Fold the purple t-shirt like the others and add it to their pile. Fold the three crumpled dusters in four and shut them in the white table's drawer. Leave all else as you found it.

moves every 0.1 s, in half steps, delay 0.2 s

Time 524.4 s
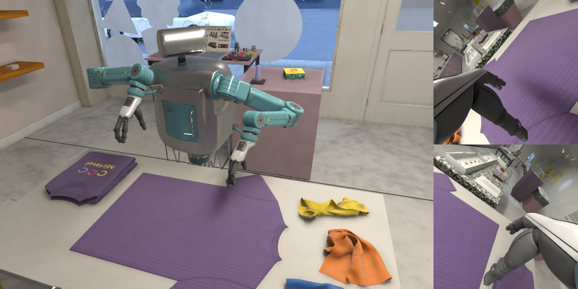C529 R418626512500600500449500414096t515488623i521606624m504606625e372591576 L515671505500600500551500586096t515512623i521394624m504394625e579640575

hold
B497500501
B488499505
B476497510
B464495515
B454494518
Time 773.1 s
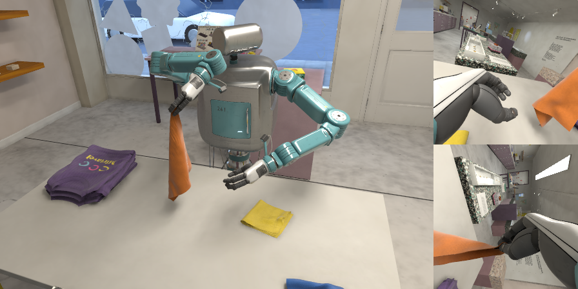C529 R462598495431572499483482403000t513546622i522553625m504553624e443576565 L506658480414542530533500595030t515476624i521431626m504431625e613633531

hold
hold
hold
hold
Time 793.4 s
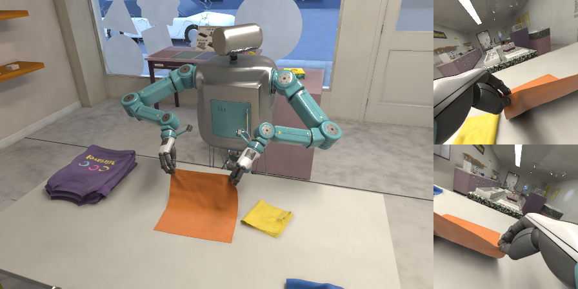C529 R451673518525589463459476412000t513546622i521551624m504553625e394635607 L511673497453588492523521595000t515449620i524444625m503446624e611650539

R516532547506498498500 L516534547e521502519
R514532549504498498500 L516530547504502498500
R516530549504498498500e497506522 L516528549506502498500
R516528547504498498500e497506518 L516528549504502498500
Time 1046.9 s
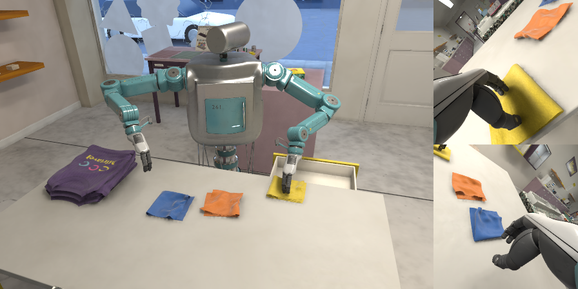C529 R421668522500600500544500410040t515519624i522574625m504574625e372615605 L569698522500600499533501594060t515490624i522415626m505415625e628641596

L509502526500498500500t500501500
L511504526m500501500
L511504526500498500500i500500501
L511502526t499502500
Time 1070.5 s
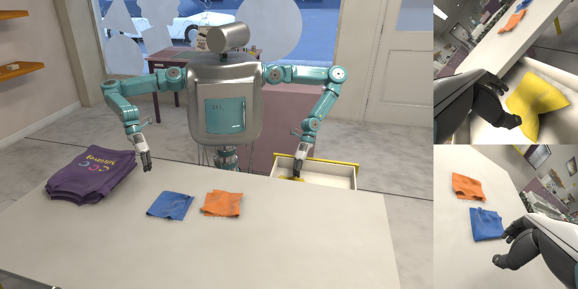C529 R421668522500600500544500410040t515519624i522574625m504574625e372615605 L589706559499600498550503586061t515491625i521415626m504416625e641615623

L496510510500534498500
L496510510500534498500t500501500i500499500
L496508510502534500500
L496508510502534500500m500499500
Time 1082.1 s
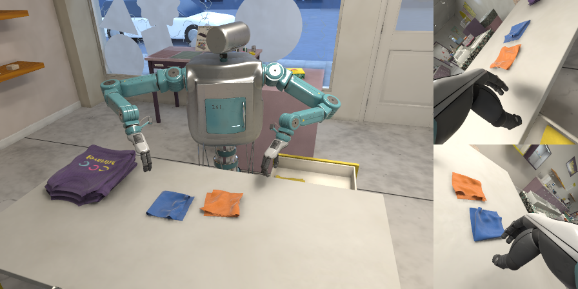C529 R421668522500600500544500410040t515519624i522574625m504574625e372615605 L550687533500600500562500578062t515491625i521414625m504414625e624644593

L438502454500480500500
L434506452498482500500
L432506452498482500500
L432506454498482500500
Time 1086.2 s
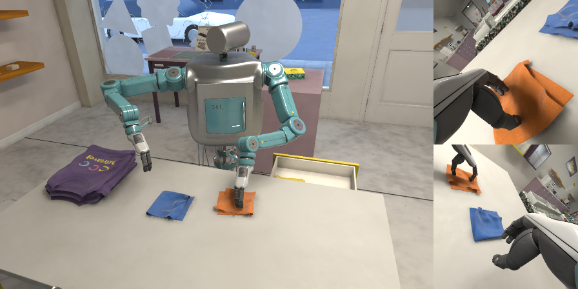C529 R421668522500600500544500410040t515519624i522574625m504574625e372615605 L519698500500600500521500598060t515491624i521416626m504416625e583656569

L528502503
L528502503m499500500
L530502503500502500500
L530502503
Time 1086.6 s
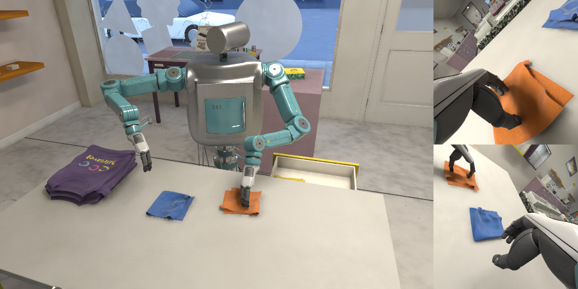C529 R421668522500600500544500410040t515519624i522574625m504574625e372615605 L525698501500600499522501598060t515491625i521416626m504416625e588656571

L526502503
L516502501
Li500500499
Lm501500500
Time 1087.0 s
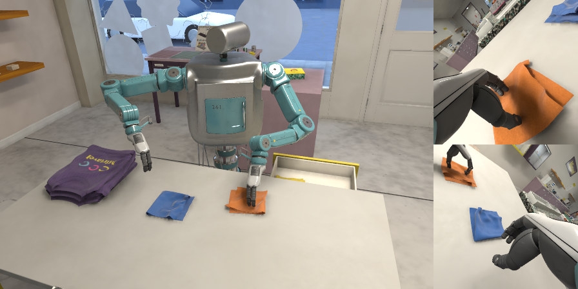C529 R421668522500600500544500410040t515519624i522574625m504574625e372615605 L530698502500600499522501597060t515491625i521416626m503416625e592656573

hold
Lt500500499
L500502500i500500501
L502502500
L514502500
L528502499
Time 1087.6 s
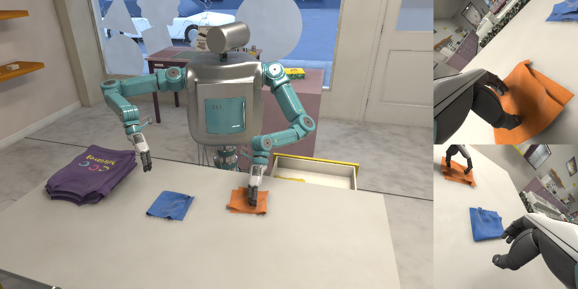C529 R421668522500600500544500410040t515519624i522574625m504574625e372615605 L531698502500600499522501597060t515491624i521416625m504416625e593656573

L536502499
L538502499500502500500t499500501
L538502499
L536502499m499500501
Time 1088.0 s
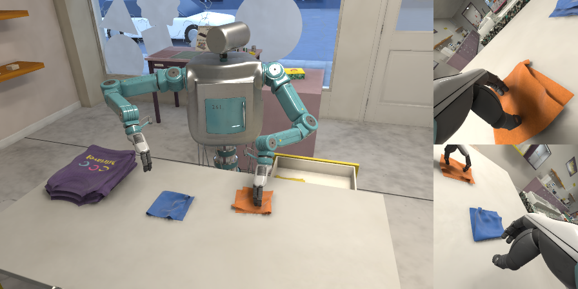C529 R421668522500600500544500410040t515519624i522574625m504574625e372615605 L537698502500600499523501597060t515491624i521416626m504416625e596655574

L536502501
L538502499
L536504499
L536504499
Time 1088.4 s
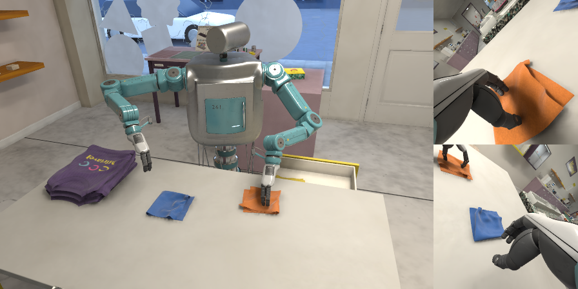C529 R421668522500600500544500410040t515519624i522574625m504574625e372615605 L545698501500600499523501597060t515491625i521416626m504415626e603654578

L538504501
L536504501502502500500e526486509
L538504499m500500499
L538504499
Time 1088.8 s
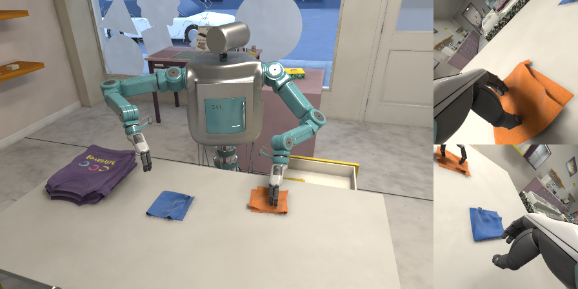C529 R421668522500600500544500410040t515519624i522574625m504574625e372615605 L552698502500600499524501597060t515491625i521416626m504415626e606653579

L536504499
L536502501
L536502501t500500499
L538502499
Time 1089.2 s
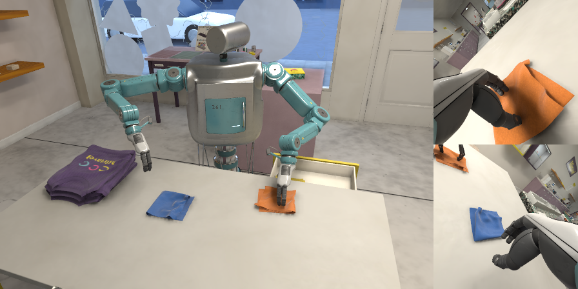C529 R421668522500600500544500410040t515519624i522574625m504574625e372615605 L560698501500600500524501597060t515491625i521416626m504415625e611650582

L538502499500502500500
L538502499
L536502499
L536502499i500500499
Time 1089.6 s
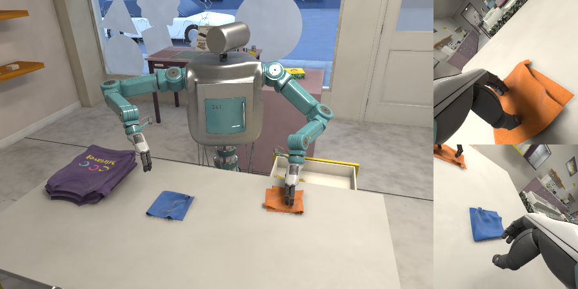C529 R421668522500600500544500410040t515519624i522574625m504574625e372615605 L568698501500600500525501597060t515491624i521416626m504415625e615648584

L536502499t500500501m501501501
L536502499
L536502501
L536502501
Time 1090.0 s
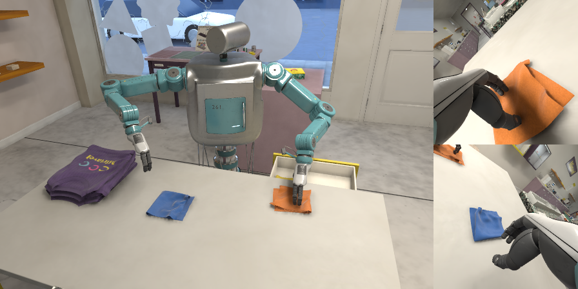C529 R421668522500600500544500410040t515519624i522574625m504574625e372615605 L575698501499600499525501597060t515491624i521416625m504416625e619646587

L534504501i500500501
L534504501m499500500
L532504501500502500500
L532504501
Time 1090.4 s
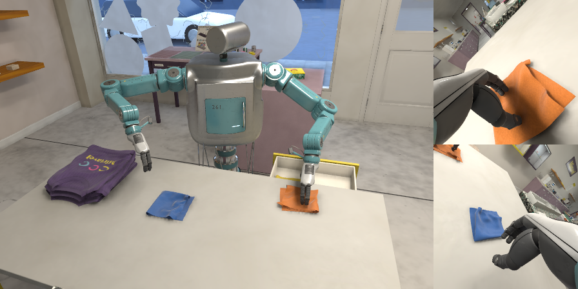C529 R421668522500600500544500410040t515519624i522574625m504574625e372615605 L583698501500600499525501597060t515491625i521416625m505416626e622645589

L532504503m499499500
L530504503
L532504503
L532504501
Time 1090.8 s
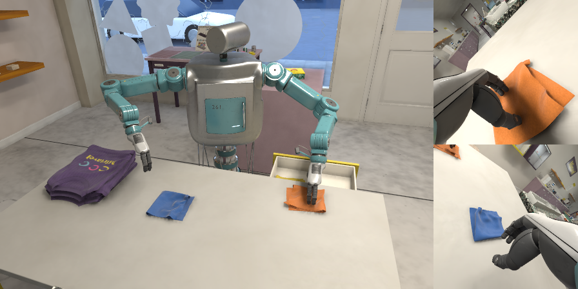C529 R421668522500600500544500410040t515519624i522574625m504574625e372615605 L589698502499600499526501597060t515491625i521416626m504416625e624643591

L532504501
L532504501t499500500
L532504503t499500499
L532504503
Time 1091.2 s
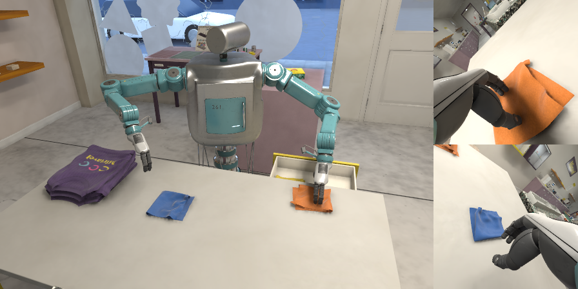C529 R421668522500600500544500410040t515519624i522574625m504574625e372615605 L596698502499600499526501597060t515491625i521416626m504415625e626641593

L532504501i500500499
L532502501
L530502503m500500499
L530502503
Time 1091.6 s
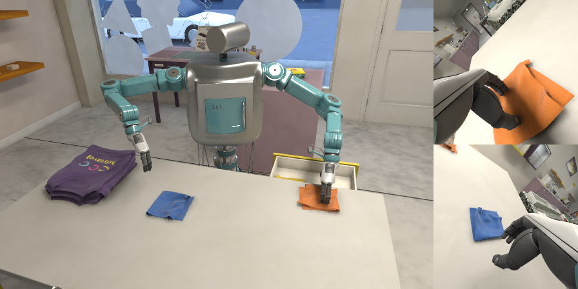C529 R421668522500600500544500410040t515519624i522574625m504574625e372615605 L603698502499600499526501597060t515491624i521416625m504415625e628640595

L530502503i500500501m501500500e506488502
L528502505t500500501
L524502509
L516502513
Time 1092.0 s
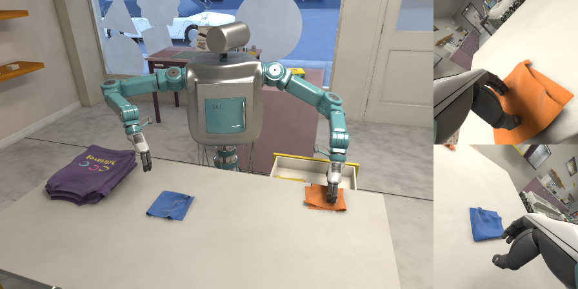C529 R421668522500600500544500410040t515519624i522574625m504574625e372615605 L610698503500600499526501597061t515491624i521416625m504415625e629638596

L514502514m500501500
L511504516
L511504518
L511502518
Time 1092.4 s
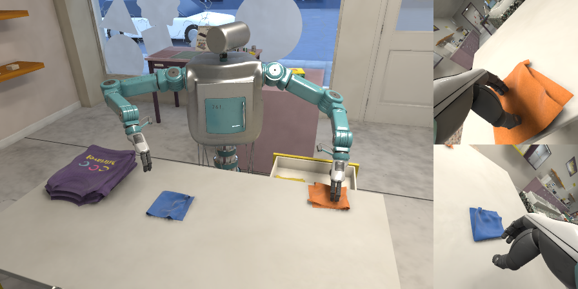C529 R421668522500600500544500410040t515519624i522574625m504574625e372615605 L613698506500600499526501597060t515490625i521416626m505415625e631636599

L511504518m499501501
L511504518500502500500
L511504518i500500499
L511504518t500501500
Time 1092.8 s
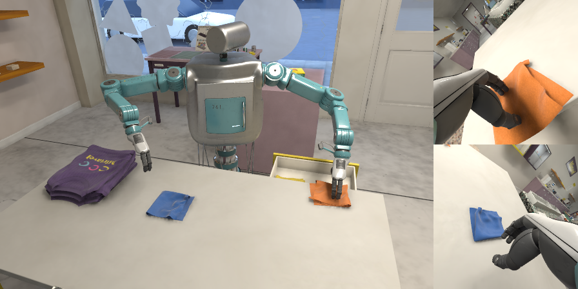C529 R421668522500600500544500410040t515519624i522574625m504574625e372615605 L615698510500600499526501597060t515490625i521416626m504415626e633635602

L511504518
L509504516t500502499m500502499
L506504510
Lt500501500i500500501
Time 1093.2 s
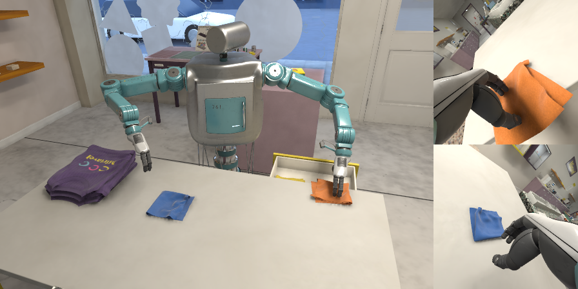C529 R421668522500600500544500410040t515519624i522574625m504574625e372615605 L617698513500600499527501596060t515490625i521416625m504415626e634633605

Lt500499500
hold
Lm501500500
L500500502m501500501
L500492504498500500500
L500484506494502502500t500499500
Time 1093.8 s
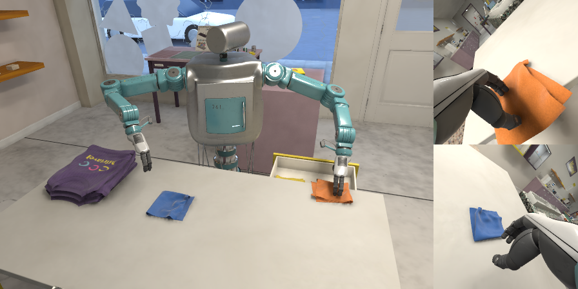C529 R421668522500600500544500410040t515519624i522574625m504574625e372615605 L618698514500600499526501596060t515491624i521416626m504416625e635632606

L502480508492502502500i500501500m500501500
L502482510490502504500
L503488518486504506500
L505492526480504507500t500499501i500502500
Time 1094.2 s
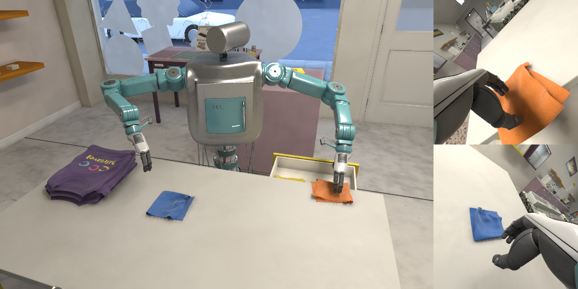C529 R421668522500600500544500410040t515519624i522574625m504574625e372615605 L618695515498600493528507596059t515490624i521416626m505417626e637629609

L509496532476504507500t500496500m499502499
L509498532476504509500t500498500m499501500
L507500526480504507500t500496500i500502500m500502500
L505500520486502506500t500501500i500501500m500500501
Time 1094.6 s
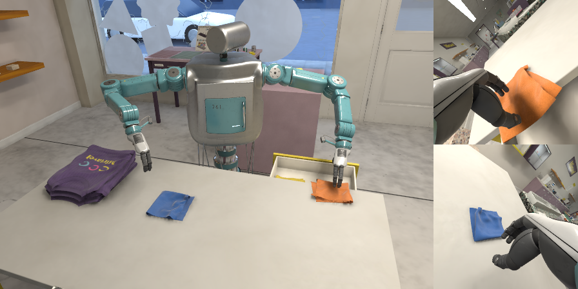C529 R421668522500600500544500410040t515519624i522574625m504574625e372615605 L619694520493598479530522593055t515488624i521418626m504418625e639624616

L503502518488502504500m501500500
L503502518488502504500t500501500
L505502518486502506500
L505504522484502505500
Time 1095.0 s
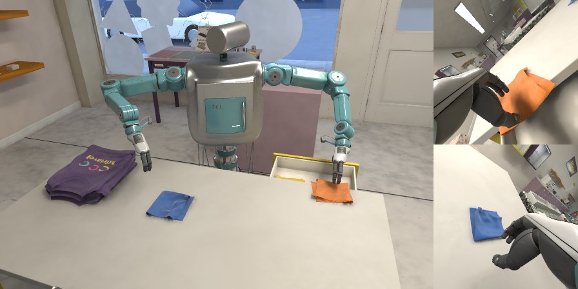C529 R421668522500600500544500410040t515519624i522574625m504574625e372615605 L620693525489594468530534589054t515488624i521419626m505418626e640622623

L509506524480502505500m499501500
L509508524476500507500e464594567
L509512524474500509500t500498500i500501500e446610564
L507516522474500509500t500499500e434610552
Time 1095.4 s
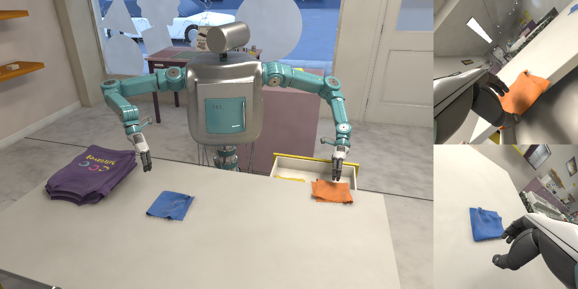C529 R421668522500600500544500410040t515519624i522574625m504574625e372615605 L622694529484588454529548583054t515488624i521419626m504419625e636636635

L507518520474500509500t500498500m500501500e429598536
L505520520474500509500t500499500e429586520
L503520520474500509500t500498500i500501500
L503520518474498509500t500499500m500501500
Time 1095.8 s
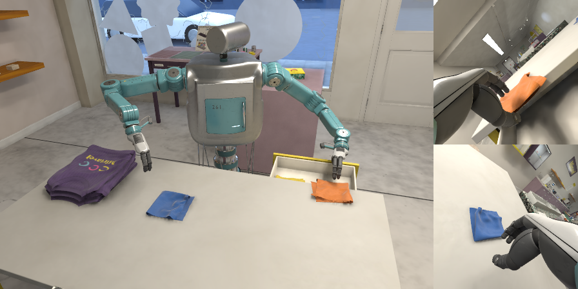C529 R421668522500600500544500410040t515519624i522574625m504574625e372615605 L623697533478576438525565571052t515486624i521420626m504420625e622657644

L504516514478500507500
L502508508488500504500
hold
L500500500
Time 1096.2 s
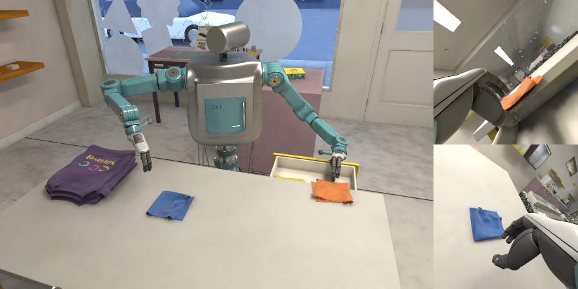C529 R421668522500600500544500410040t515519624i522574625m504574625e372615605 L624700536475564428522576561050t515485624i521420626m504421625e613666643

hold
L500502496
L499504484
L497506474
L497506470
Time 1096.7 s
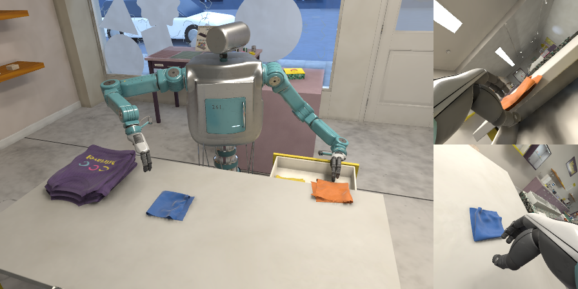C529 R421668522500600500544500410040t515519624i522574625m504574625e372615605 L624700535475564428521577561050t515485624i521420626m504421625e612667643

L497504470
L497504474
L495502476
L493500476
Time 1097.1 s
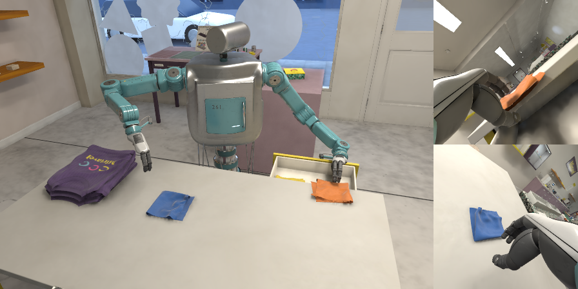C529 R421668522500600500544500410040t515519624i522574625m504574625e372615605 L623701529475564428521577561050t515485624i521420626m504421625e612668637

L493500476
L493500478
L493500478
L491500476
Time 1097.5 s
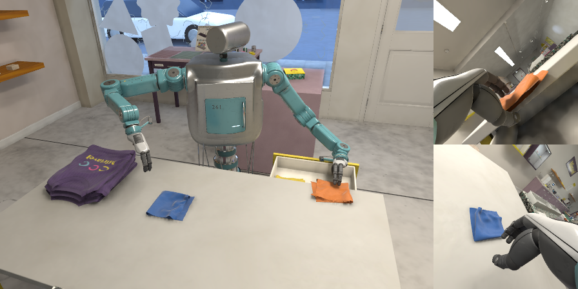C529 R421668522500600500544500410040t515519624i522574625m504574625e372615605 L621702524475564428521577561050t515485624i521420626m504421625e612669633

L493500480
hold
L500500498
hold
